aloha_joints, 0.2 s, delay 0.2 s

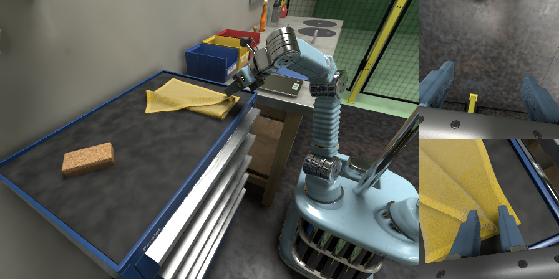R joints 21 -17 3 73 -62 101 -117, 197 -578 1013, -17 -65 -74, -97 25 0, 28. L joints -23 12 2 60 -20 115 18, 424 202 947, 0 0 -100, 0 100 0, 94. Torso joints 245. Camera 781 -333 1346, -65 -38 -66, -49 87 -2
[-0.409, 0.213, 0.029, 1.054, -0.356, 2.004, 0.308, 1.00, 0.365, -0.296, 0.055, 1.280, -1.075, 1.757, -2.040, 0.29, 0.245]

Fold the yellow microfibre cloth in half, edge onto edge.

[-0.408, 0.215, 0.029, 1.052, -0.356, 2.004, 0.308, 1.00, 0.405, -0.275, 0.061, 1.161, -1.071, 1.775, -2.148, 0.29, 0.245]
